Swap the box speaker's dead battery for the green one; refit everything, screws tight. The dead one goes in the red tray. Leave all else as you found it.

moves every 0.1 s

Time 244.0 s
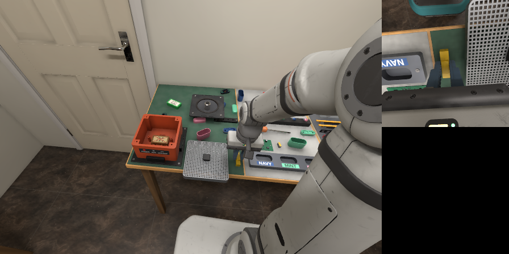C548 R544643337500600500401500512015e541517273 E508548

R500500500
hold
R500500500500500500517
hold
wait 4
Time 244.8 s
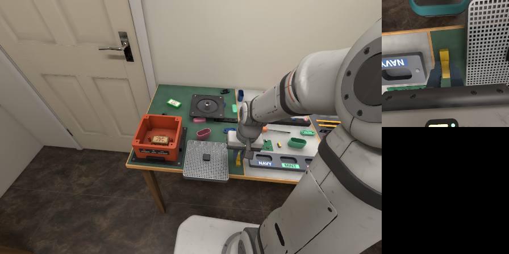C548 R544643337500600500401500512015e541517273 E508548

hold
hold
hold
hold
R500498500
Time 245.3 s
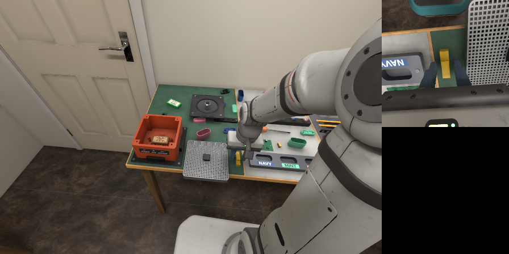C548 R544643337500600500401500512032e541517273 E508548

R500491500
R500480500
R500466500
R498455501500499500520
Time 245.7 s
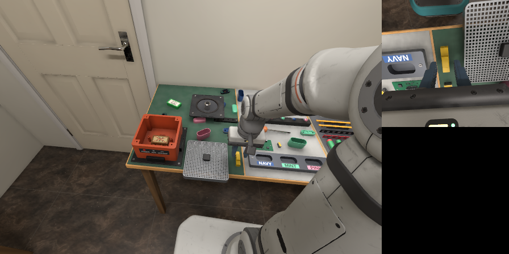C548 R544635337500600500401500512032e541516266 E508548

R487453504500493500500
R474460507500485500500
R459476511499476500500
R449490513499469500500
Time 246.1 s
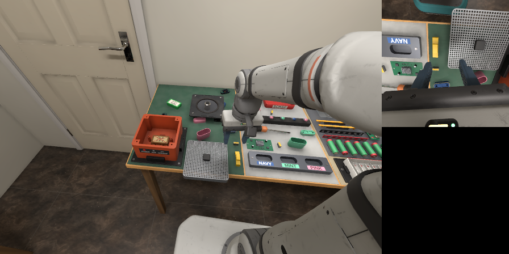C548 R537620339500600501400500497052e540516258 E508548

R444499515500467500500
R444501514500466501500
R444501514500466501500
R443501515500466501500
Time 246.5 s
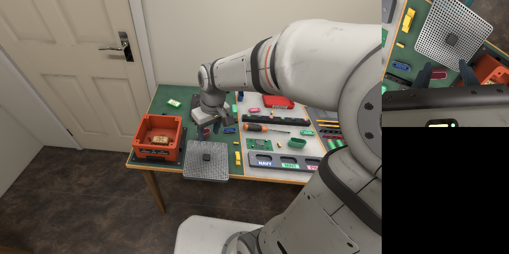C548 R512618345500600500415500447052e537516268 E508548

R443501515500467501500
R444501515500467501500
R444501515500466501500
R444501514500466501500
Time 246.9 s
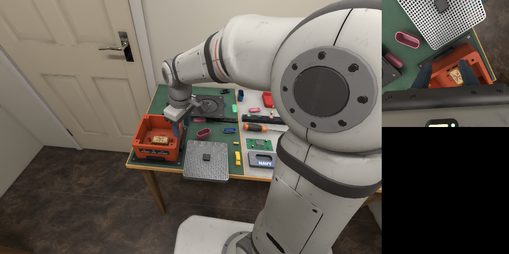C548 R489618352500600500450500414052e529519279 E508548

R446503513500467501500
R452507512500470500500
R468513508501481500500
R485517504
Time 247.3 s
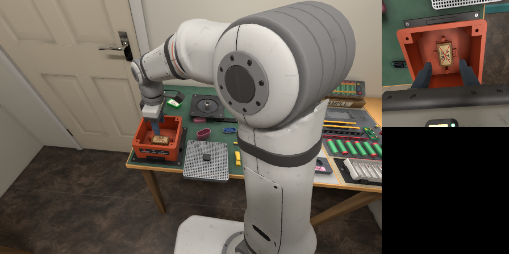C548 R471620356501600500486500401052e518523288 E508548

R497512501500499501500
hold
hold
R501500499
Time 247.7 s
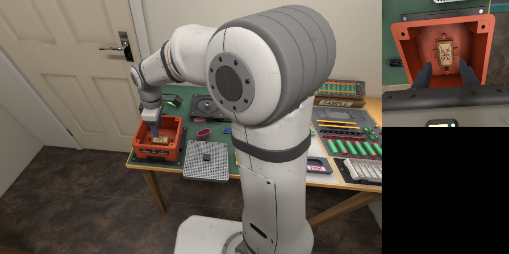C548 R469624357500600500488500401052e517524290 E508548

R501501500
R500506500
R500512500
R500519500
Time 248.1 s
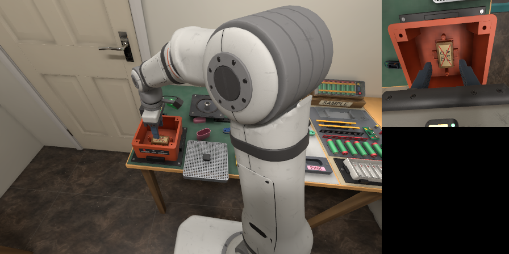C548 R469627357500600500488500401052e516524291 E508548

R500523500
R500523500
R500520500
R500517500
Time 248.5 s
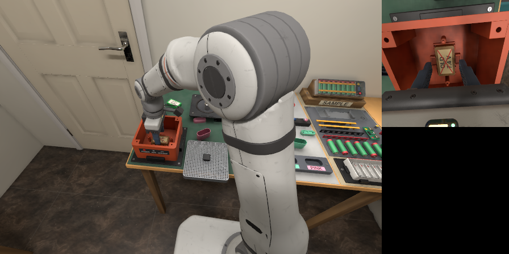C548 R469636357500600500488500401052e514526294 E508548

R500514500
R500508500
hold
hold
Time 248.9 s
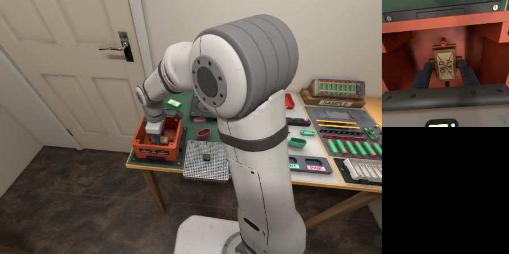C548 R469640357500600500488500401052e513527296 E508548

R500500500500500500493
hold
hold
hold
R501500500500500500493
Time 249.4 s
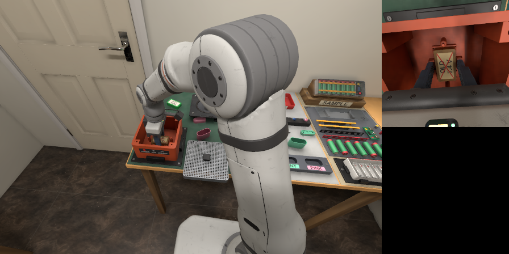C548 R469640357500600500488500401045e513527296 E508548

hold
R500500500500500500493
hold
R500500500500500500493
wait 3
R500496500
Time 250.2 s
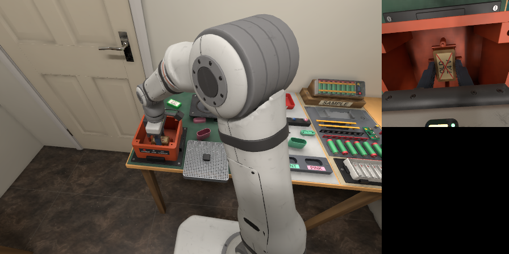C548 R469640357500600500488500401037e513527296 E508548

R500493500
R500492500
hold
hold
hold
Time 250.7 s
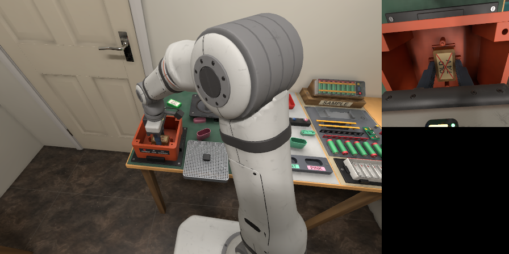C548 R469638357500600500488500401037e513527295 E508548

R500500500
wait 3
R500500500500500500510
hold
hold
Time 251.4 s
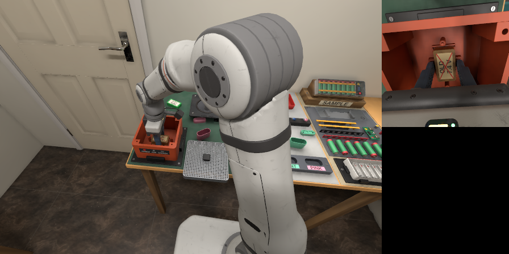C548 R469638357500600500488500401047e513527295 E508548

hold
R500501500
R500505500
R500507500500500500493
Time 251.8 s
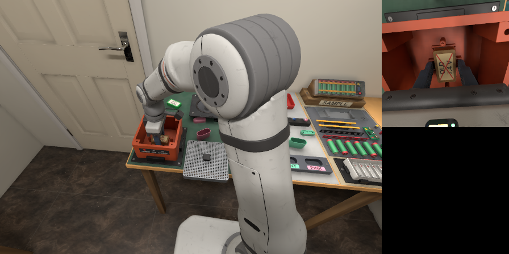C548 R469639357500600500488500401047e513527295 E508548

hold
hold
R500502500500500500493
hold
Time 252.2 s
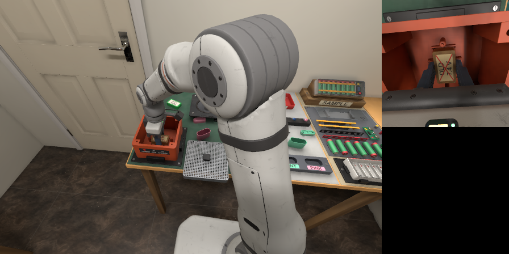C548 R469640357500600500488500401037e513527296 E508548

R500502500500500500493
hold
R500502500500500500493
R500502500500500500504
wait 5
R500498500
R500495500
R500491500
R500489501
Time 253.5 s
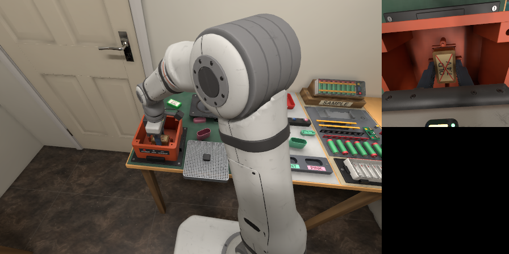C548 R469639357500600500488500401037e513527295 E508548

R500492501
R500497500
hold
hold
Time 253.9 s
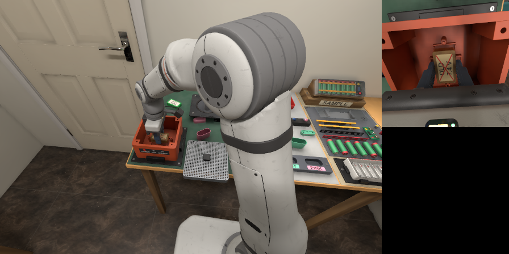C548 R469637357500600500488500401037e514526294 E508548

R500491499
R501480500
R502465501
R506458503500501500500
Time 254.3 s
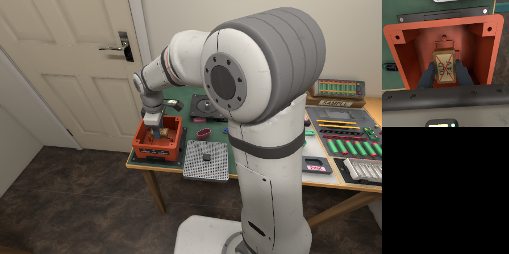C548 R470627357500600500488500401037e516525291 E508548

R519461509500506500500
R534471516500511500500
R546485521500515500500
R550495523500516500500
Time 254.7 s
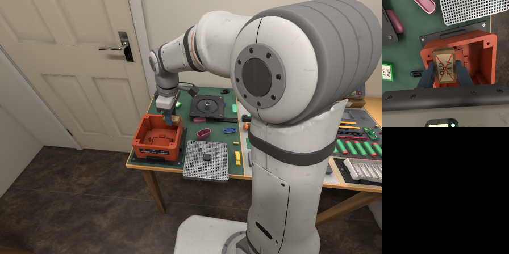C548 R485617364499600500472500404037e523522288 E508548

R551500523500516500500
R551500524500516499500
R551500524500516499500
R551500524500515499500
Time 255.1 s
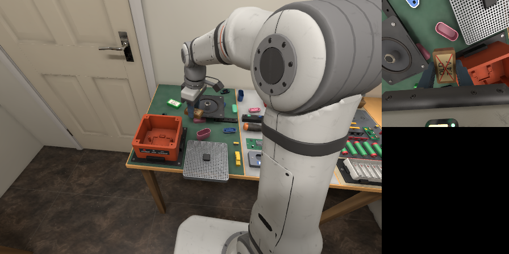C548 R506617374499600500451499413037e529522291 E508548

R551500524500515500500
R551500523500516500500
R551500523500516499500
R551500524500516499500
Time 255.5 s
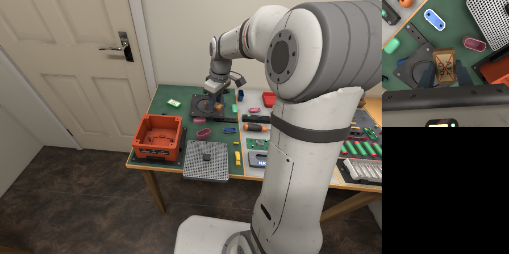C548 R527617383499600500433499426037e535524297 E508548

R551500524500516499500
R551500524501516500500
R551500524501516500500
R551500523500516499500
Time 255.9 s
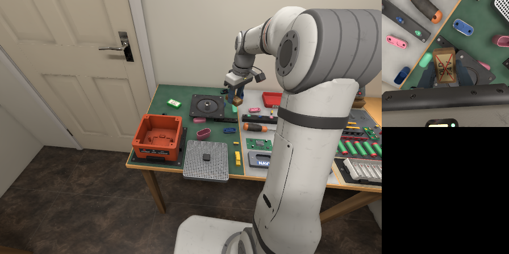C548 R549617393499600500417499444037e542527304 E508548

R550500523500515499500
R550500523500515499500
R551500524500516500500
R551500524500516500500
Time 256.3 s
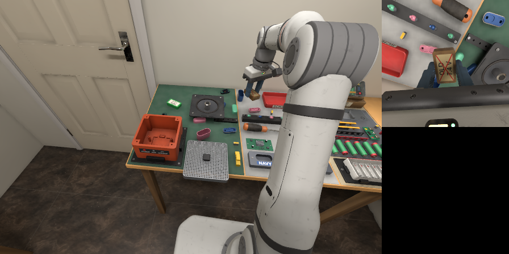C548 R570617402499600499407499464037e550533313 E508548

R551500523500516500500
R550499523501516499500
R551500524501516499500
R551500524500516500500
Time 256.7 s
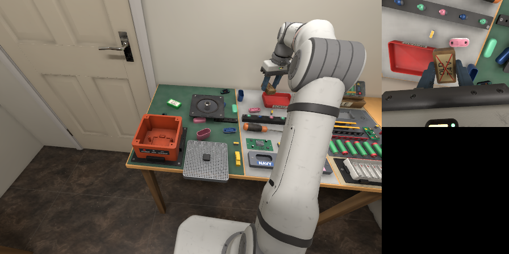C548 R588617410500600500401500483037e561543323 E508548

R551501523500516500500
R549503523500515500500
R542512520501513499500
R533524516501510499500
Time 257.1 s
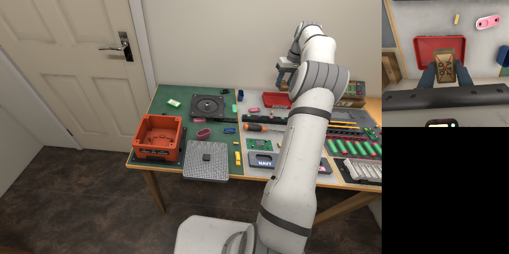C548 R608619419499600500400499505037e572559334 E508548

R519526509500506499500
R507522503500502500500
R500512500
hold
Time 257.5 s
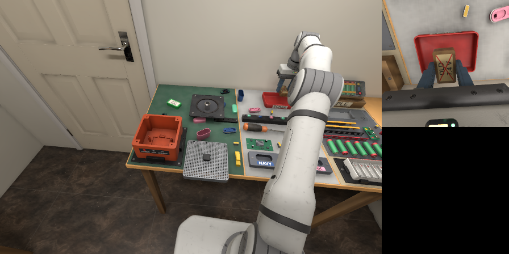C548 R613628421500600500401500510037e575566337 E508548

hold
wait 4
R500498500
hold
hold
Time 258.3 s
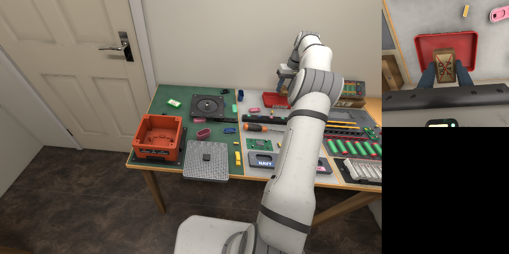C548 R613628422500600500400500510037e575566337 E508548

hold
R497505499
R493511499
R489518499
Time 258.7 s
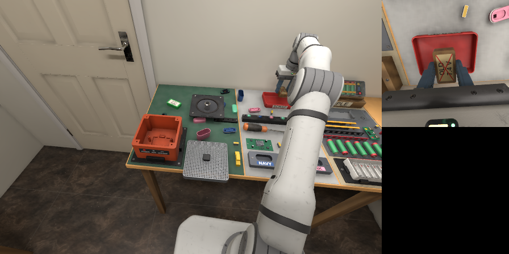C548 R612630421500600500401500510037e574565337 E508548

R488523499
R491525499
R496522499
R499517499
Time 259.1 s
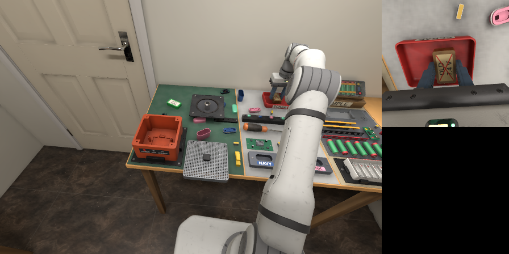C548 R609640421500600500400500510037e573564337 E508548

R500511500
R500505500
hold
hold
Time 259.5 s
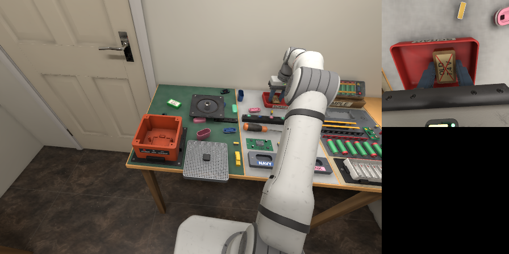C548 R609643421500600500400500510037e573565338 E508548

hold
R500500500
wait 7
R500500500500500500512
hold
hold
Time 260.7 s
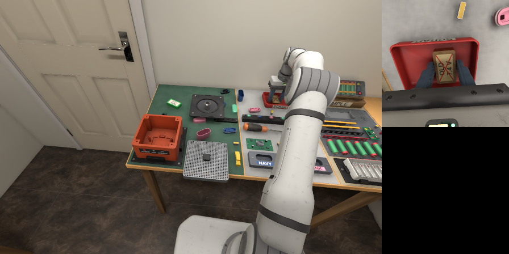C548 R609643421500600500400500510041e573565338 E508548

hold
R500497500
R500491500
R499482499500500500504
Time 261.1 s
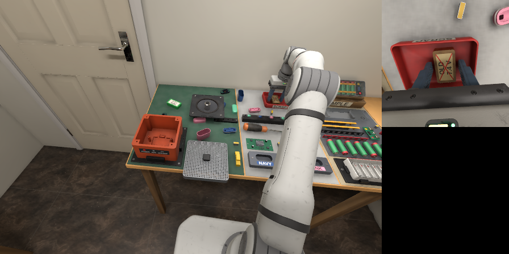C548 R608642421500600500400500510049e573565338 E508548

R495469499
R486462499500498500500
R470470499500493500500
R455482498500488500500
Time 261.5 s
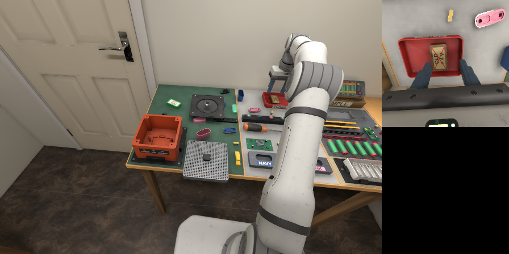C548 R602629421500600500400500506053e569559335 E508548

R447493498500486500500
R445497498500486500500
R445500497500487500500
R445500497500487500500
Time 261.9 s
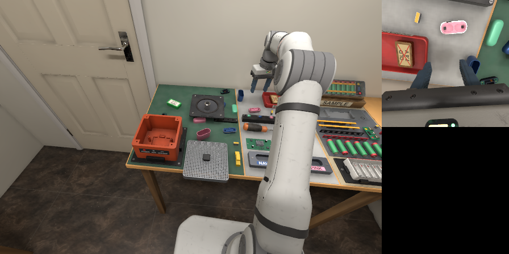C548 R583627421500600500401500488053e558551332 E508548

R445499497500487500500
R445500498500487500500
R446500498500487501500
R446500498500487501500
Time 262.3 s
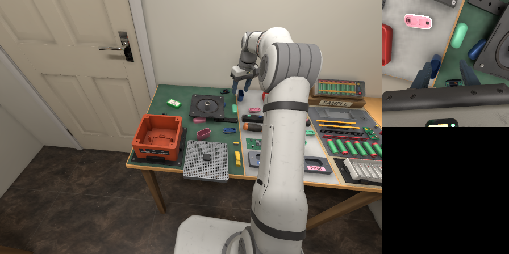C548 R557627420500600500405500468053e547547330 E508548

R446499497500487500500
R445500497500487500500
R445500498500487500500
R446500498500487501500
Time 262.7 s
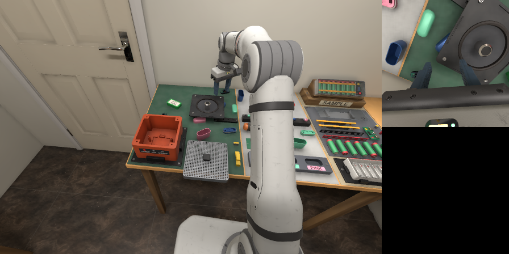C548 R538627419500600500412501453053e537546329 E508548

R446499497500487501500
R446499497500487500500
R445500498500487500500
R445500498500487500500
